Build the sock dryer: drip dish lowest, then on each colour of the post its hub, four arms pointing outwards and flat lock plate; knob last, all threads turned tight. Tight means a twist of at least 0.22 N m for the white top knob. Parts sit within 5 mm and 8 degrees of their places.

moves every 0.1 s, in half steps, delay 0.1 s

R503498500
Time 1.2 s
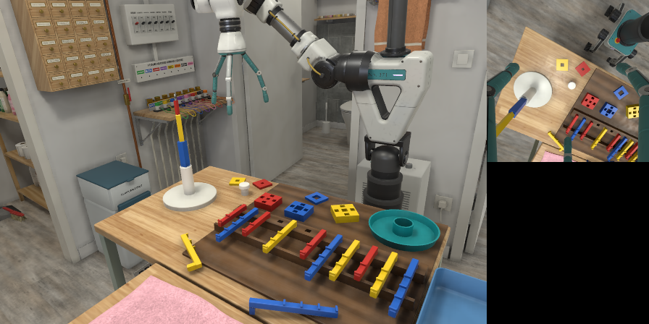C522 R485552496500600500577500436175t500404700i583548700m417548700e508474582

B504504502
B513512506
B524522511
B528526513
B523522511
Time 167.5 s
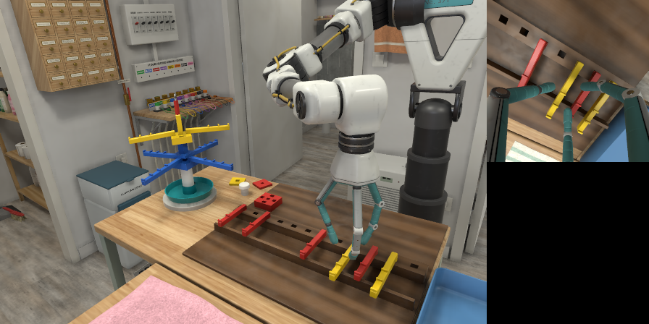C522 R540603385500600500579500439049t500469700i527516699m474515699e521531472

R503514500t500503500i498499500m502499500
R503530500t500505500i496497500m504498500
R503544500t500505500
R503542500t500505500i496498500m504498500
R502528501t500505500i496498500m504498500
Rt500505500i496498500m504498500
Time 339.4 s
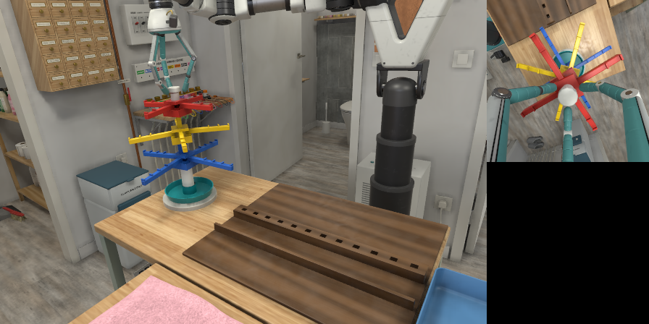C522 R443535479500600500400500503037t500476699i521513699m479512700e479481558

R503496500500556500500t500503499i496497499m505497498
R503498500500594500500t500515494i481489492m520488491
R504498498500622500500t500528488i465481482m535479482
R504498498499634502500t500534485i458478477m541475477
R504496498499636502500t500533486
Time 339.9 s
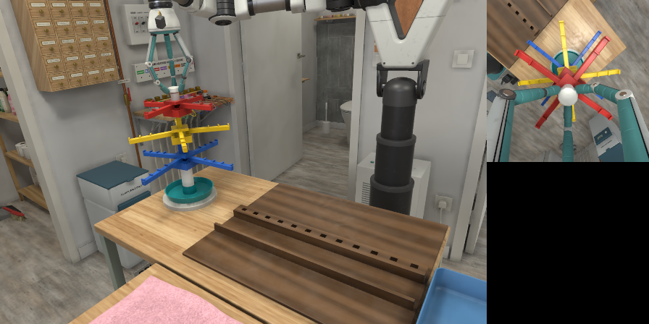C522 R443535479501600500416500555027t500481698i517510699m483510699e479482558

R503496500500636500500t500531487i459477478m541475478
R503496500500636500500
R503496500500638500500t500528489i463479481m538477481
R504496501500638500500t500521493i471484487m529482487
R504498501500638500500e500500503
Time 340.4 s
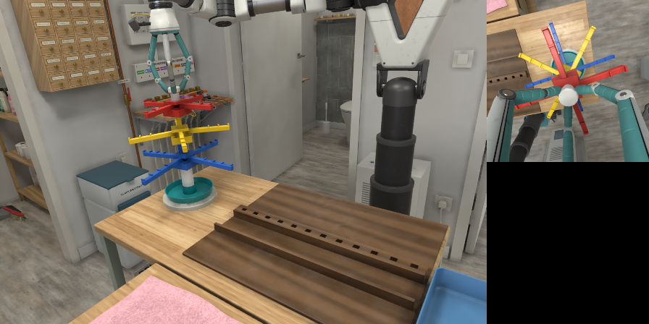C522 R443535479500600500502500600026t500481698i517510699m483511699e479483558

R504498501500636500500i470484487
R504498501500634500500
R504498501500624500500
R504498501500612500500
R506498499500596500500
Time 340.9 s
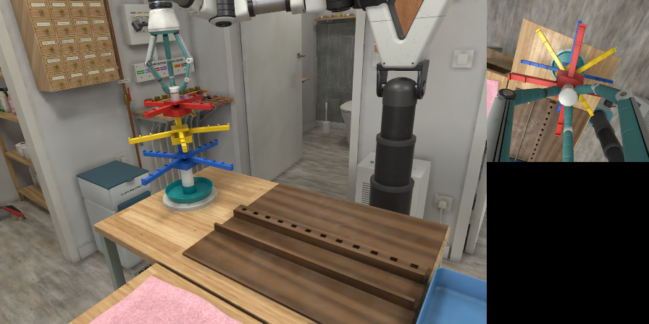C522 R443535479501600500579500562027t500481698i518510699m483511699e479483558

R506498499502580501500
R506498499500566500500t500523492i467484485m530480485
R506498499500554500500t500526490i463482482m534478482
R506498499500536500500t500530488i459480479m538475480
Rt500532487i457479477m539475478
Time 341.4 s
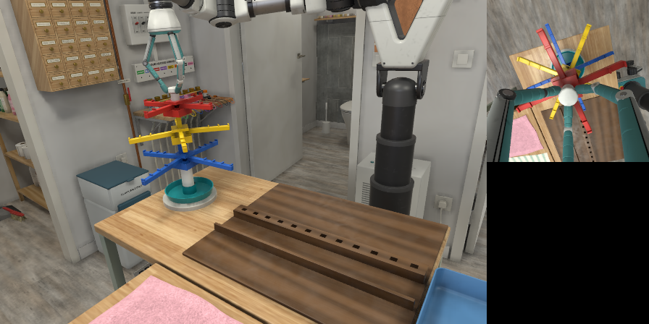C522 R443535479500600500600500504026t500481698i518509699m484510698e479484558

Ri457479478
Rm539475479
hold
R506498499500502500500
R504498501500514500500
R504498501500526500500
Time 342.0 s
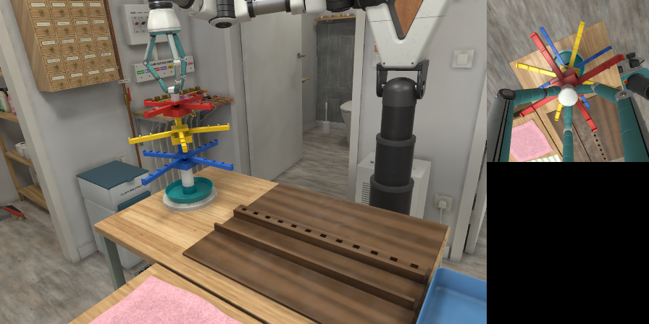C522 R443535479500600500600500499026t500481698i518509699m484510698e479484558

R504498501500534500500
R506498499500538500500
R506498499500540500500
R506498499500540500500
R504498498500538500500
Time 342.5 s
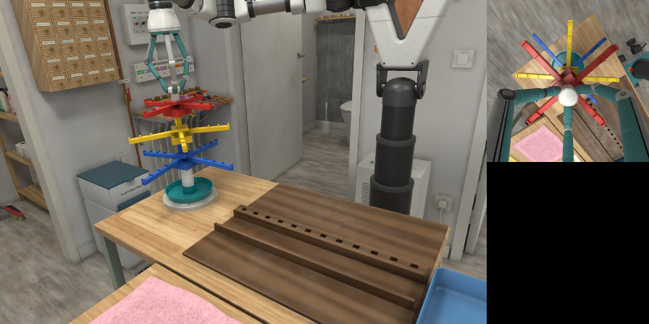C522 R443535479500600500596500473026t500481698i517509699m483510698e479484558

R504498498500538500500e500496503
R504498498500540500500t500531488i456480478m539474479
R503498500499540502500
R503498500499540502500
R503498500500538500500
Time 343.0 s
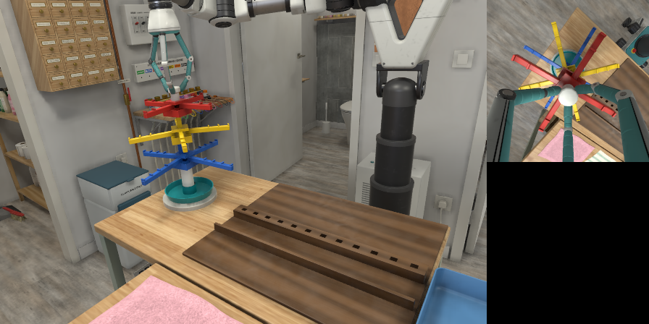C522 R443535479500600500585500447026t500481698i518510699m484510698e479483558

R504498498500526500500
R504498498500514500500
hold
hold
hold
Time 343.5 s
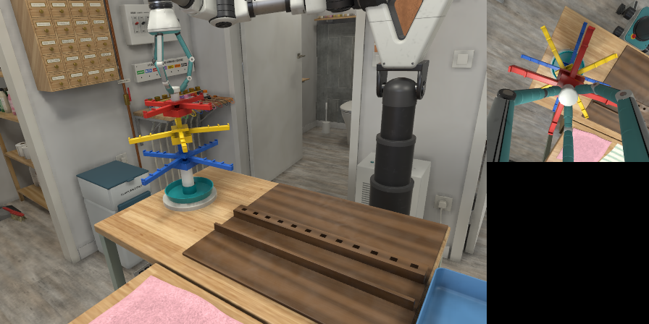C522 R443535479500600500576500435026t500481698i518509699m484510698e479483558

R504498498500512500500i455481477m538473479
R503498500500526500500
R503498500500536500500
R503498500500538500500
R504498498500538500500
R504498498502538501500
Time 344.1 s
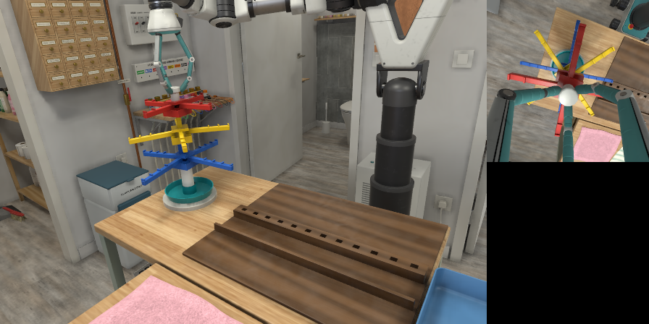C522 R443535479500600500562499422026t500481698i518510699m484510698e479484558

R503498500502538501500
R503498500500538500500
R503498500500538500500
R503498500499540502500i454482477m537471479
R503498500499540502500
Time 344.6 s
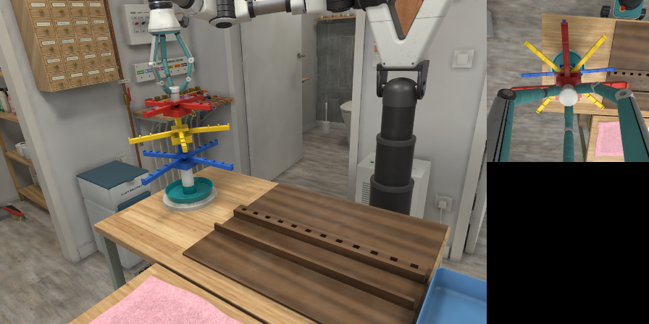C522 R443536479500600500539500408026t500481698i519508698m485512698e479484558

R503498500500538500500i453485477m535469479
R503498500500526500500
Rt501531488i452486477m534468479
hold
Rt501531488i452487476m534467479
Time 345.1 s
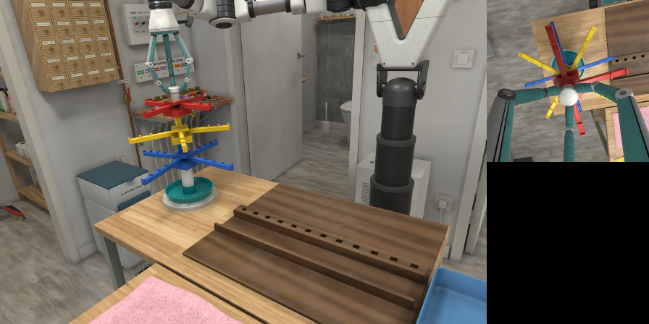C522 R443536479500600500520500402026t500481698i519508698m485512698e479484558

hold
Rt501523492i465485485m526475486
R503496500t500508497i487497496m509491496
Rt500499500i500501500m500501500
Rt500499500i501501500m499501500
Rt500499500i500501500m498501500
Rt500498500i500502500m498500500
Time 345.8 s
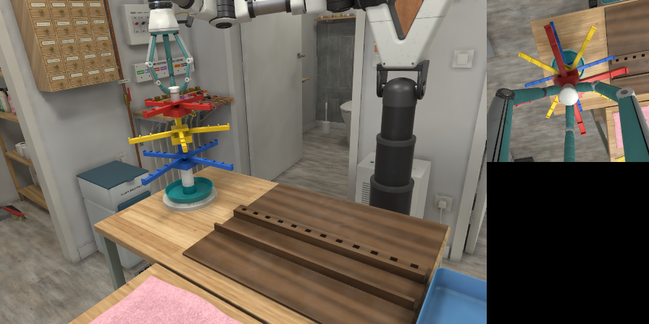C522 R442535479500600500520500402031t500479698i522508699m484513699e479484558

R506492499t500494500i504504500m493502500
R504476501t500490501i507508501m490503501
R507456501t500492501i506506500
R525440504i503504500
R549438508m498500500
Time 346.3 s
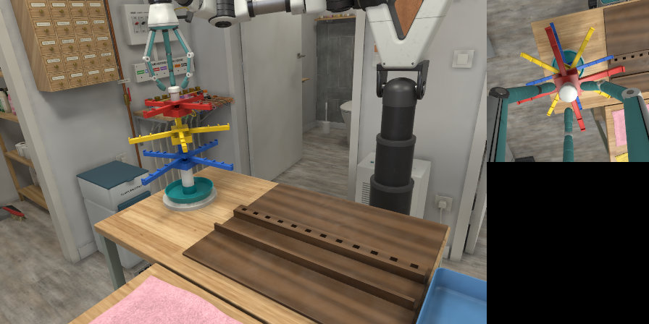C522 R443530479500600500520500402050t500468699i528516699m474516699e479483557

R589448516
R621462524m499500500
R641472527
R640478529
R615482522
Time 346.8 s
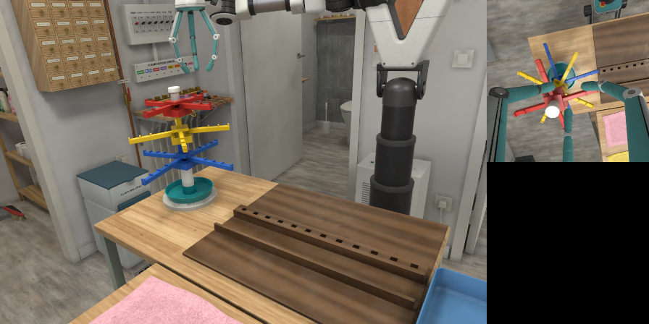C522 R463522483499600500520500402051t500468699i528516699m473516699e480481564

R584488515
R548492507
R523496503
hold
hold
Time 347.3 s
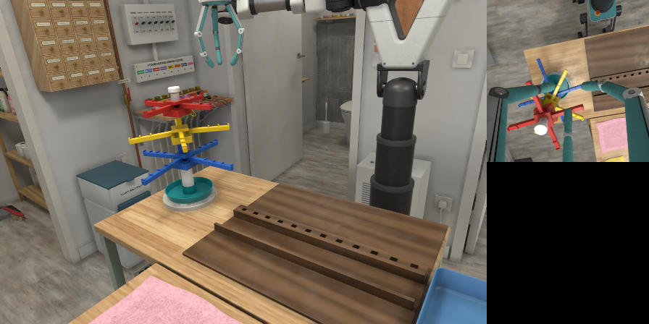C522 R477520486500600500519500402051t500468699i528516699m473516699e481481568

hold
hold
hold
hold
hold
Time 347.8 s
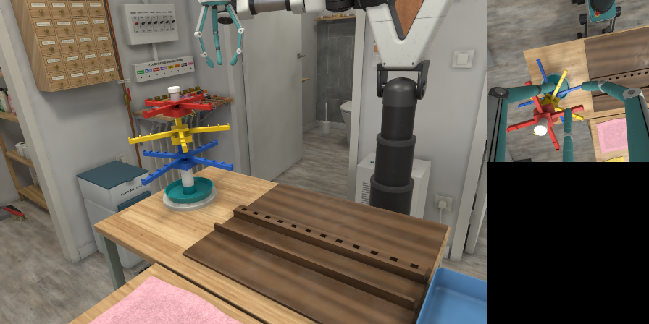C522 R477521486500600500520500402051t500468699i528516699m473516699e481481568

hold
hold
hold
hold
hold
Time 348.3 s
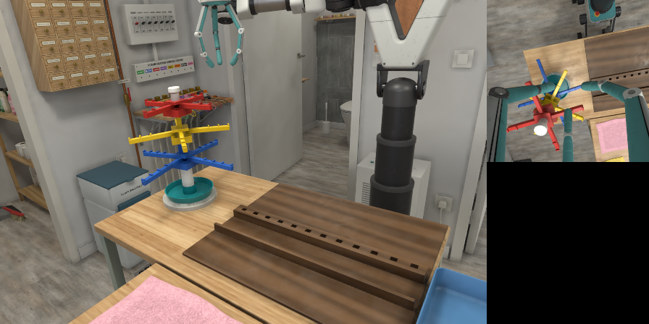C522 R477521486500600500520500402051t500468699i528516699m473516699e481481568

done
